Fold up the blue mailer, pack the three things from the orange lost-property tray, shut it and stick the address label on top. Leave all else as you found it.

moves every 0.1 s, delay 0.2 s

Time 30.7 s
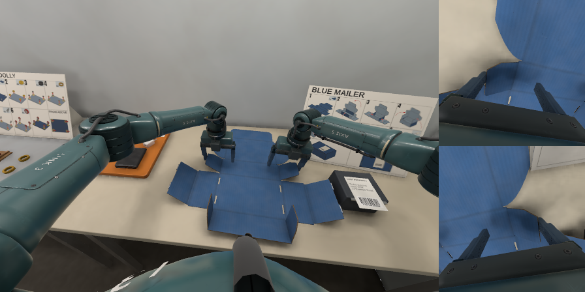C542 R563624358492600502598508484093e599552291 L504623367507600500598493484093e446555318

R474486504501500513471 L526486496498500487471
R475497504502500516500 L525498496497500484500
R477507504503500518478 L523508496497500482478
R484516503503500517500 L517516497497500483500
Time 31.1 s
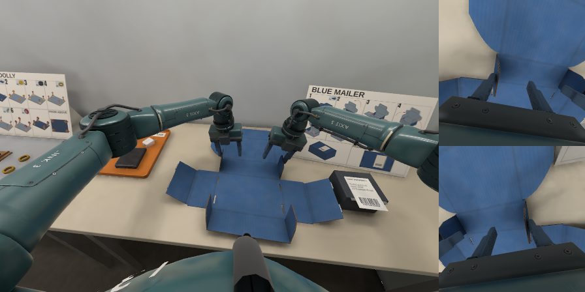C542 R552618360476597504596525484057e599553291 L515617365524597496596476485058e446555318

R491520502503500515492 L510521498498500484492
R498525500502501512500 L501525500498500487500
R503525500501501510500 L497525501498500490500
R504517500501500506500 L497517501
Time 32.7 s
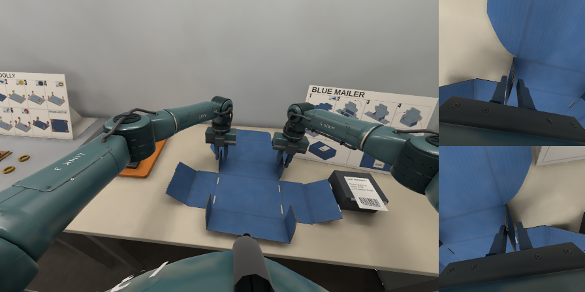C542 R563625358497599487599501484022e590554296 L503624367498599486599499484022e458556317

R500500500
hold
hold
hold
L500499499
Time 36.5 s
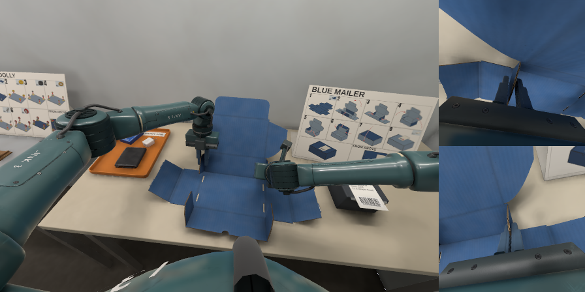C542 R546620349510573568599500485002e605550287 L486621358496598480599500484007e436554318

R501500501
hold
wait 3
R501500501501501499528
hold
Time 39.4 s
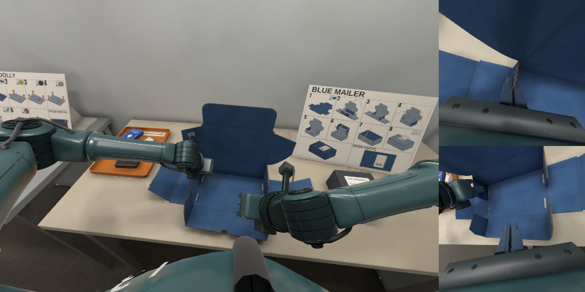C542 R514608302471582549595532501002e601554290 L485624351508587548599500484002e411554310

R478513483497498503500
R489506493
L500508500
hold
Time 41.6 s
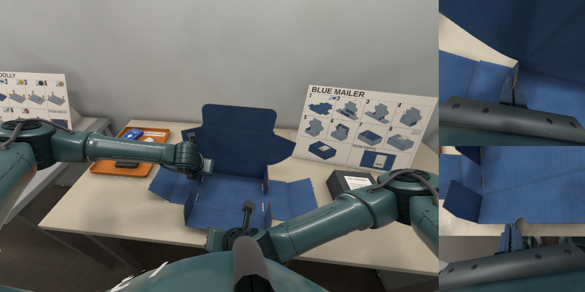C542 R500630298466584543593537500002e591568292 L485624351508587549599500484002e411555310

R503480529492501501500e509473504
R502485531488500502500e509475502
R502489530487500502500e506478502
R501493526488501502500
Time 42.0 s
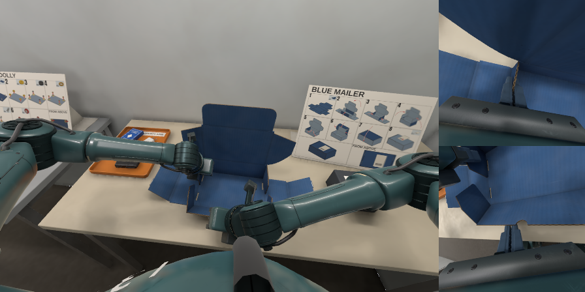C542 R501621307465587535592538497002e594557293 L485624351508587549599500484002e411555310

R501497521491501501500
R500499516493500501500
R500500511
hold
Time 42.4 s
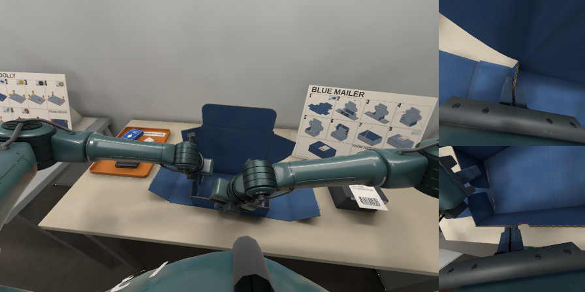C542 R501619315463591521591539490002e595553294 L485624351508587549599500484002e411555310

hold
hold
R501500502 L499512498497500501508
hold
R501500501
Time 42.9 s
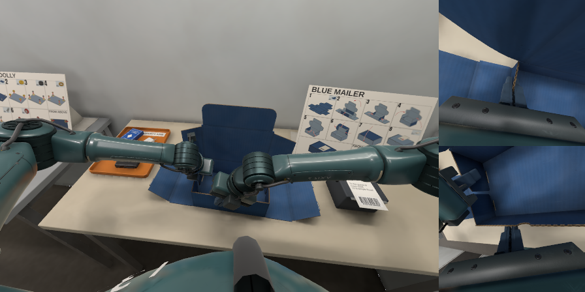C542 R501619317463591519591540490002e595553294 L485624351508587549599500484002e411555310

L499509499499500501500
L498511499502500500500
L498514499505501499500
L498516498507501499500
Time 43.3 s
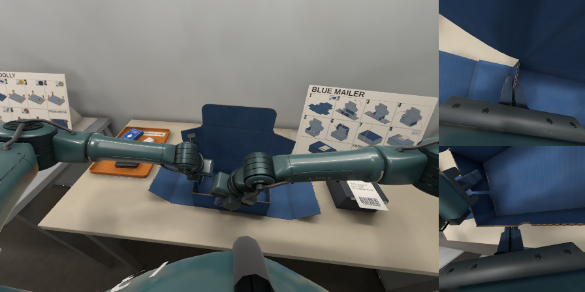C542 R501619316463591519591540490002e595553294 L485625350508587548599500485003e411556310

L499516498507500499500
L499514498505500499500
L499513499505500500500
R500500502 L499512499505500500500
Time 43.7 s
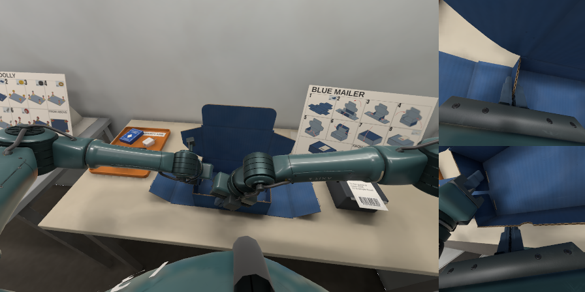C542 R501619316463591519591540490002e595553294 L485627351509583555599500484003e410558309

hold
hold
L499512499506500500500
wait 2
R501493500500499500500 L499512499506500499490
R502485499501498500500 L499511499
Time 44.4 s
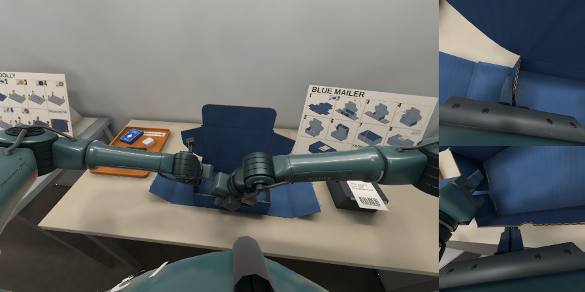C542 R501619316463591519591540490002e595553294 L485627351509583555599500484003e410558309

R503479497501498500500 L498511500507500500500
R506477497501498500506 L498510500
R519482499500499498500e515483493
R536487504500500495500e523481487
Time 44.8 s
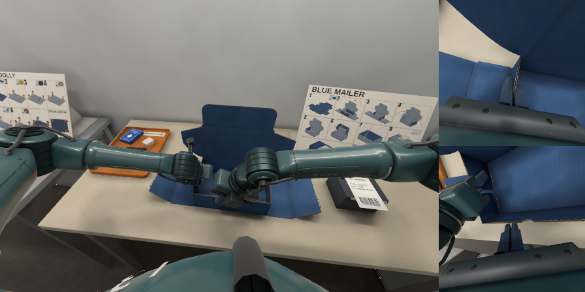C542 R502612315462591519591540492002e597549293 L485626351510582556599500483002e410558308

R556491507499501492500e535483477 L498511501506499499500
R571493509499501489500e541483469 Le499510497
R577496509499502488500e539485465
R575498509499502489500e536489463
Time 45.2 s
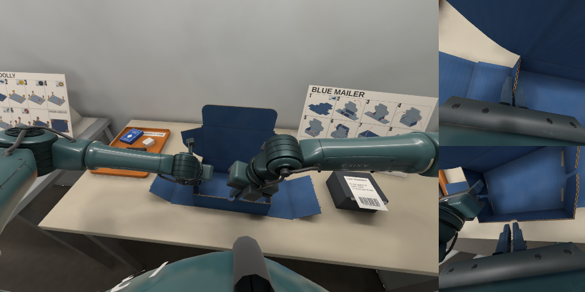C542 R520607317470593519594532492006e611541284 L485626350510582556599499483002e410558308

R570502509499502490500e529492466
R565507509499501490500e523497470
R562511509499501490500e519500473
R562515508499502490500e515504476
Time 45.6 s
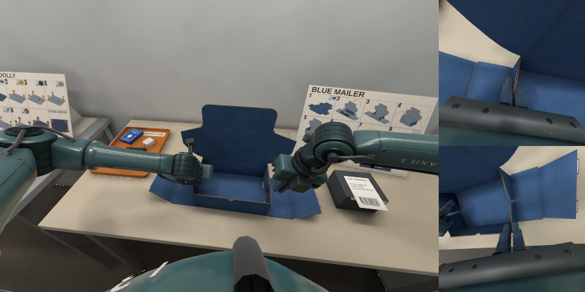C542 R551606320484597518598518489006e623538270 L485627351510582556599500483002e410558308

R558516507499502491500e512503478
R551515507500501492500e509503483
R537511506500501494500e507502487
R525508504500501496500
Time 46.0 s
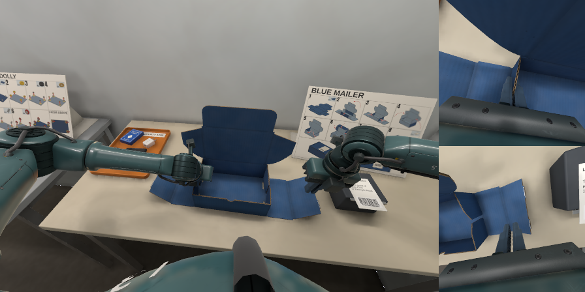C542 R576611323498599517599505487006e629539260 L485626351510582556599500483002e410557309

R512506502
R504502502500500499500
hold
hold
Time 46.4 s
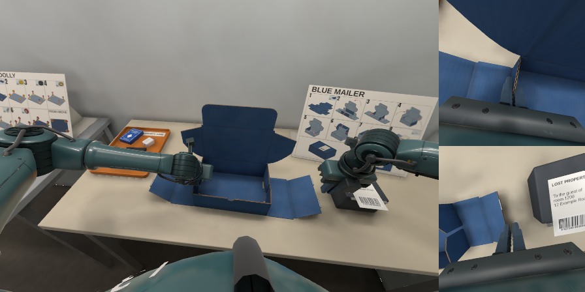C542 R586615324502598517599500486006e630540258 L485626350510582556599499483002e410558308

hold
hold
R499500500
hold
hold
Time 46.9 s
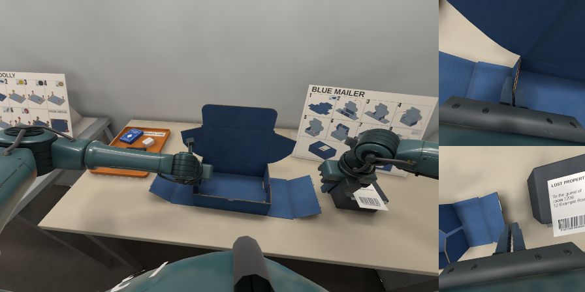C542 R585614324503598517599500486006e630540258 L485626350510582556599499483002e410558308

hold
R501515500
R502529499 L498511502
R503536498 L498511503
R502531499500501500514 L498510503507499500500
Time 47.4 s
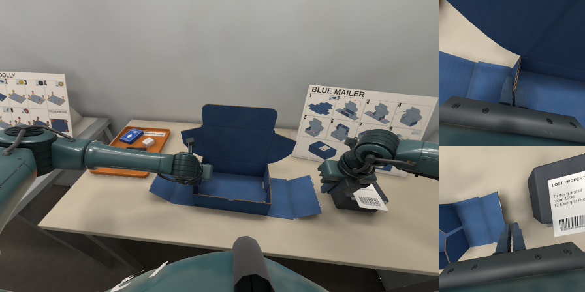C542 R586618324503598517599500486006e630542259 L485626351510582556599499483002e410558309

R492508501500500502500
R479484503500499504535
R466478505501499508500e497492507
R460485506501498510535 L498510503507499499500
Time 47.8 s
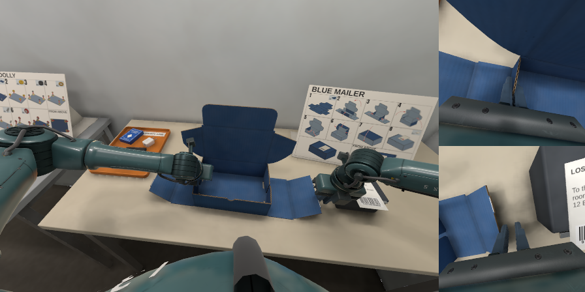C542 R584625323501598517599501486023e629544260 L485626351510582556599500483002e410558309

R464488506501498512500
R470486506502497514534
R472487505502497517500
R470491506503497518525
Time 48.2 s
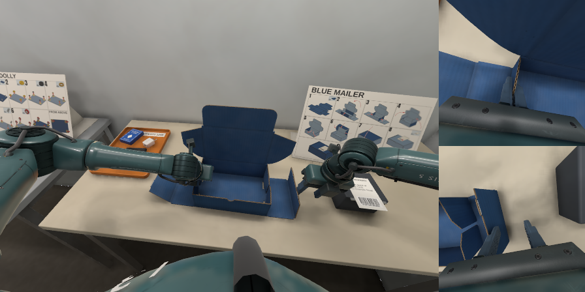C542 R570619325486597519598516489060e627544263 L485627350510583556599500483002e410558308

R465496507504497518500
R459499507506497516492 L498511503
R458500508505498510500e490507516
R459500509504499504475e485503524
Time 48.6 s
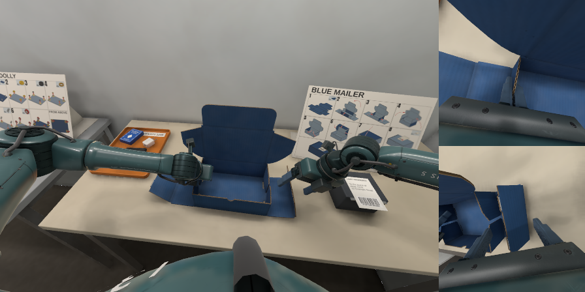C542 R556616328462589523591541495089e627547263 L485627351510582556599500483002e410558309

R464500509e484500525
R471501507502500500500
R483500505
hold
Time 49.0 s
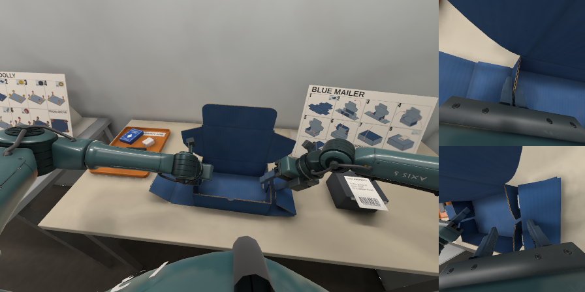C542 R540615331456586527589546498059e621547272 L485626351510582556599500483002e410557309

R500501502
hold
hold
hold
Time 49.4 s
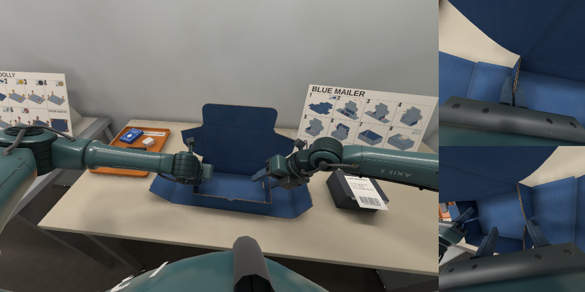C542 R537615332456586528589546499059e620547274 L485626351510582556599500483002e410558309

hold
R509485499500500499504 L498510503507499499508
R518472498500500498511
R528472498497501497500
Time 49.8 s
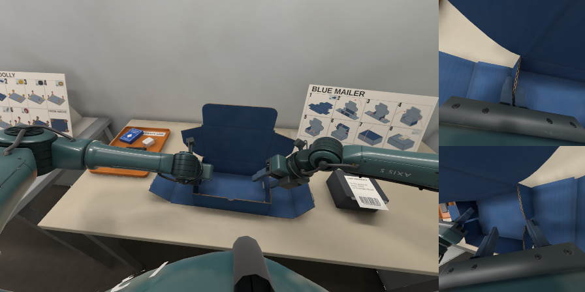C542 R538614332456586527589546499059e621546273 L485626351510582556599500483002e410558309

R534483498494501498500 L497511503
R538491499492500499500 L497511503506499500500
R540496499490500499505
R540501500489500500500
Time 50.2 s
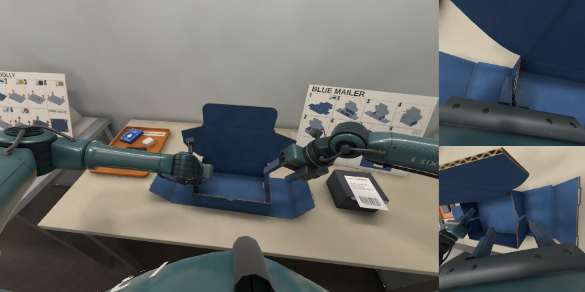C542 R550604331459588524590543495070e626542265 L485626351510582557599499483003e410558308

R539507500489500501500 L497511502506499500500
R532513500491500501500e503502494
R523516500493500501500e501502498 L497510502506499500500
R509522501 L497510502507499500500
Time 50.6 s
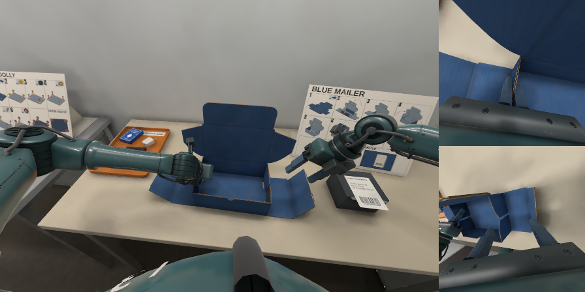C542 R567605330458590510590543489075e628543261 L485626351510581557599499483003e410558308

R497527501 L497510502
R489529502
R486528503 L497510502
R485524503 L497510502506499500500
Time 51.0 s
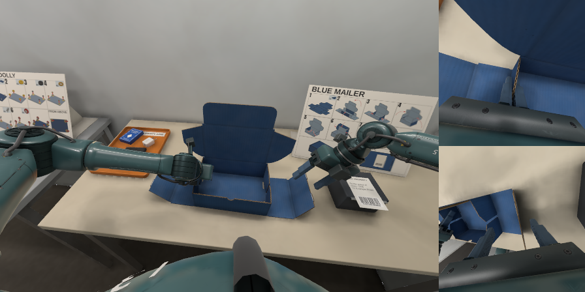C542 R569615330457590506589543487075e627546263 L485626351510581558599499483003e410558308

R486520503
R488516502
R490514502
R492512502
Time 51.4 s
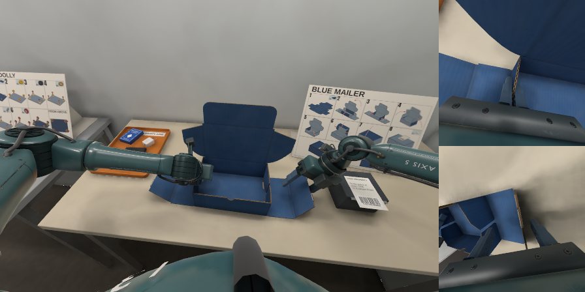C542 R564623331458590506589543487075e625549266 L485626351510580559599499483003e410558308

R494512502
R496510501
R497508501
hold
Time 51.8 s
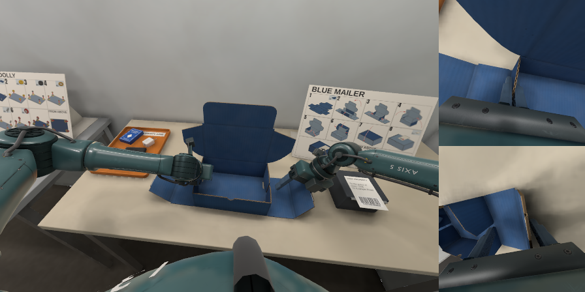C542 R561629331458590506590543487075e622552269 L485626351510580559599499483003e410558308

hold
R494510500498500491497 L498511501505499500490
R492513499497500483500
R488511500497499486500
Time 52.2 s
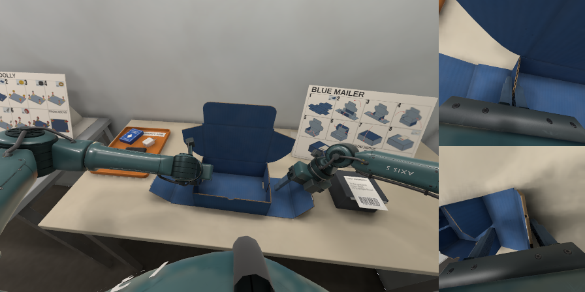C542 R560630332460591506590541487074e621552272 L485626352510580559599499484003e410558309

R487508500498499494500
R488506500
R490504500
R492502500
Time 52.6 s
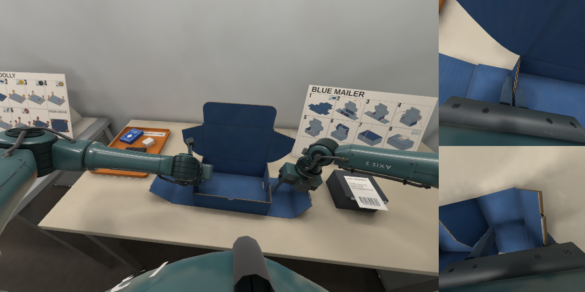C542 R558632332479598504597521486073e616549278 L485626352510580559599499484002e410558308

R493499499500500505500
R494494500500500507500e505497495
R494489500501500509505
R493486500502499512500
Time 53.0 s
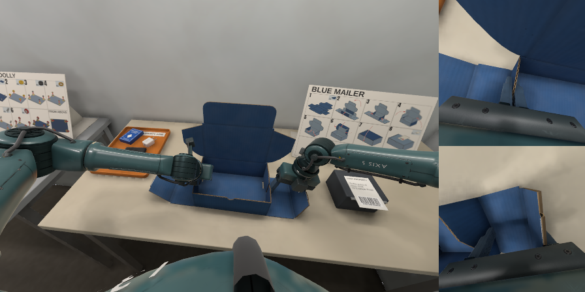C542 R557632332478597504596523486073e616549277 L485625351510580559599499483002e409558308

R495486500502500514500
R495484500503500518500
R493482500504500520511
R488478499507499522500
